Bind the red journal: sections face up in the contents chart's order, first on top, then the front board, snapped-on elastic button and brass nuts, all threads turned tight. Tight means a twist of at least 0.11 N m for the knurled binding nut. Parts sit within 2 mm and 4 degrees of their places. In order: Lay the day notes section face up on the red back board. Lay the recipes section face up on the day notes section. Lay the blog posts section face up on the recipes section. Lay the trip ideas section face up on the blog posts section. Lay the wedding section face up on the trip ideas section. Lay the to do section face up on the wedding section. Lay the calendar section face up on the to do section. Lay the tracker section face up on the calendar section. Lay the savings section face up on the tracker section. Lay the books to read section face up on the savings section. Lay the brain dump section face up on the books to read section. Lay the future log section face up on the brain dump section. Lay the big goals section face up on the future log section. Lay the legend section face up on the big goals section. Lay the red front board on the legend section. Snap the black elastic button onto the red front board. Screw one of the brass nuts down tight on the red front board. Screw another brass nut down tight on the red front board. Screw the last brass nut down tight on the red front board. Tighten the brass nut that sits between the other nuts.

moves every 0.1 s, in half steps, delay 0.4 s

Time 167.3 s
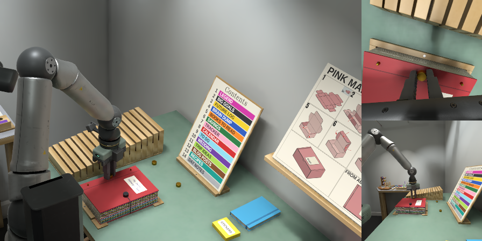C533 R461810631500600500568500574017e418686586

R500500500500606500500e452530525
R500500500498566500500
hold
hold
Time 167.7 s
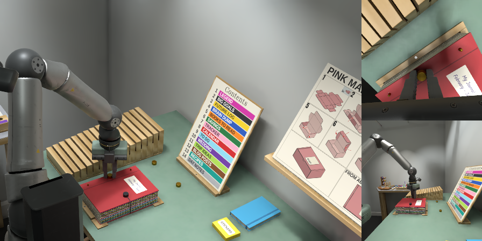C533 R461810631500600500600500495017e409690590

hold
R500500500500496500510
R500500500500486500509
R500500500500446500500
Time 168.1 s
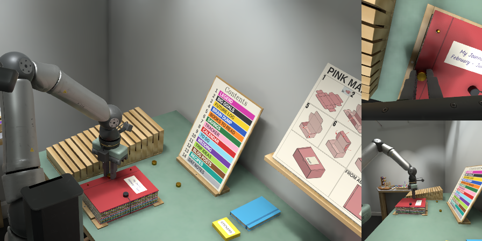C533 R461810631500600500584500446017e402694594

R500500500500406500500
R502500500500390500500
R500500500500386500500
R500500500500386500500
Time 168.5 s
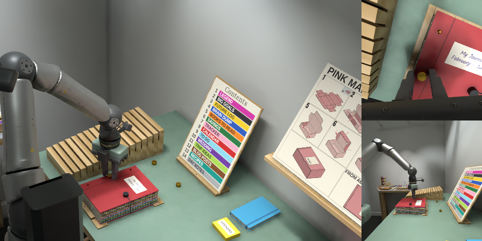C533 R461810631500600500587500450026e403693593

R500500500500386500500
R500500500500386500500
R500500500500386502500
R500500500500386502500
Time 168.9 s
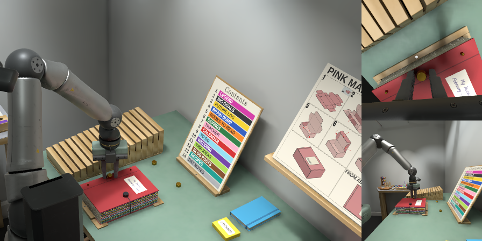C533 R461810631500600500593500537026e413688588

R500500500500386500500
R500500500500386500500
R500498500500386500500
R500500500500386500500
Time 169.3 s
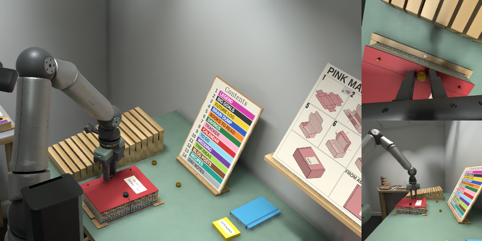C533 R461810631500600500540500591026e420685586

R500500500500388500500
R500500500500388502500
R500500500500386502500
R500500500500386500500
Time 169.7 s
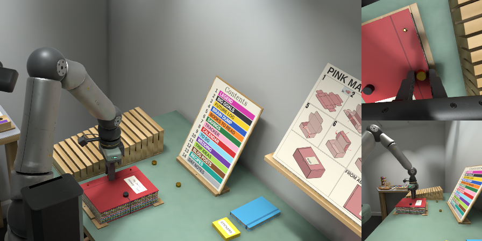C533 R461810631500600500445500584026e429683581

R500500500500386500500
R500500498500386500500
R502500500500386500500
R500500500500386500500
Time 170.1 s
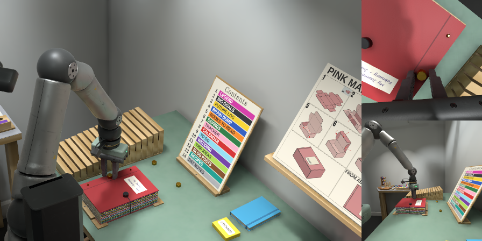C533 R461810631500600500403500523026e434682579

R500500500500386500500
R500500500500386500500
R500500500500386500500
R500500500500388500500
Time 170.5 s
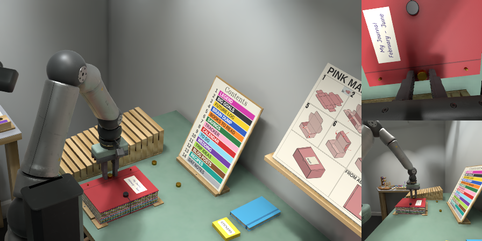C533 R462810631500600500421500439026e440682576

R500500500500386500500
R500500500500386500500e541508484
R500500500500388502500
R500500498500386502500
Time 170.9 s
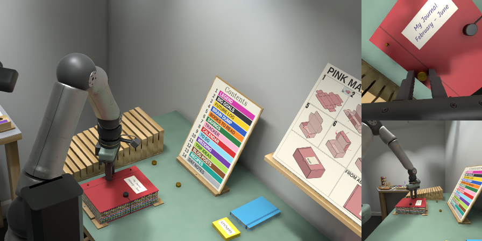C533 R462810631500600500496500400026e447683574

R500500500500394500500
R500500500500436500500e528508490
R500502500500478500500
hold
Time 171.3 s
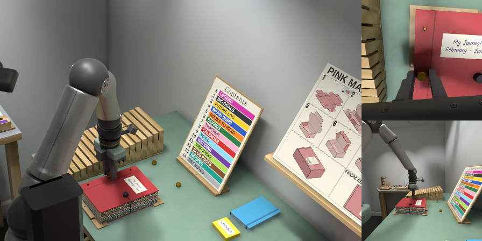C533 R462810631500600500574500433026e455684570

hold
R500500500500504500484
R500500500500516500500
R500500500502554500500
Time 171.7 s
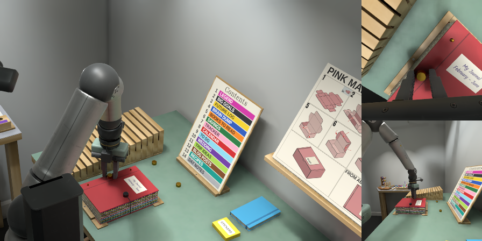C533 R462810631500600500598500479026e461686568

R500500500500594500500
R500500500500612500500
R500500500500614500493
R500500500500614500500
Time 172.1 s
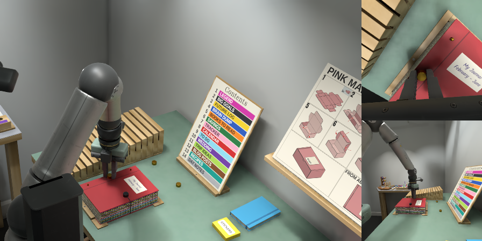C533 R461810631500600500596500473017e460686569

R500500500500614500500
R500500500500614500500
R500500502500614500500
R500500502500614500500
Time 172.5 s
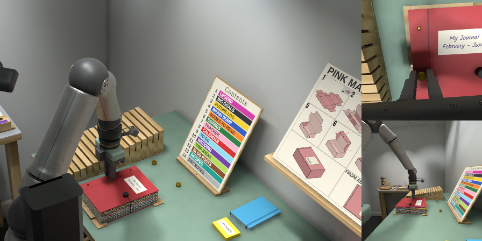C533 R461810631500600500549500413017e453684571

R500500502500614500500
R500500502500614500500
R500500502500614500500
R500500502500614500500
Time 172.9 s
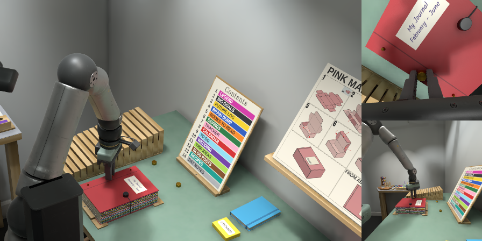C533 R461810631500600500454500411017e444682575

R500500502500614500500
R502500502500614500500
R502500502500614500500
R502500502500614500500
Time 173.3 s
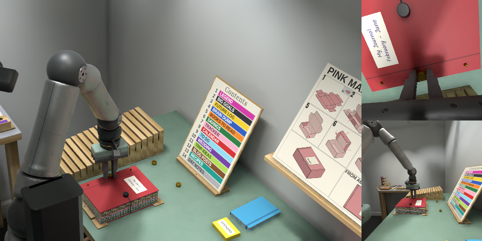C533 R461810631500600500405500469017e439682577

R502500502500612500500
R502500502500612500500
R502500502500614500500
R502500502500614500500
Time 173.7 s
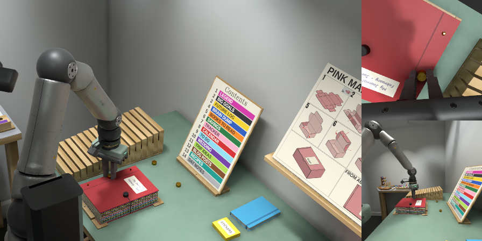C533 R461810631500600500415500553017e432683580

R502500500500614500500e472508512
R502500500500614498500
R502500500500614498500
R502500500500614500500
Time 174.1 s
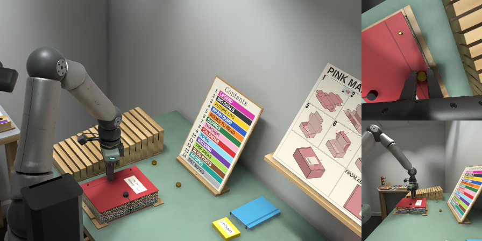C533 R461810631500600500487500599017e425684583

R502500500500614500500
R502500500498614500500
R500500500498614500500
R500500500500614500500
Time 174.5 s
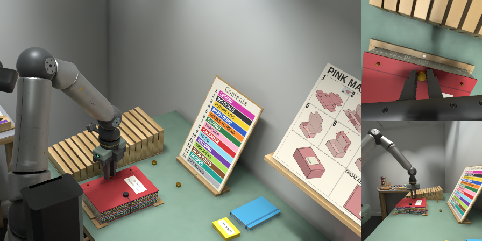C533 R461810631500600500575500566017e416687587

R500500500500606498500
R500500500500564498500
R500500500500522500500
hold
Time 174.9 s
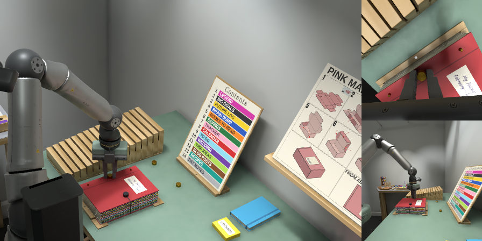C533 R461810631499600500600501494017e409690591

hold
R500500500500496500510
R500500500500484500509
R500500500500444500500
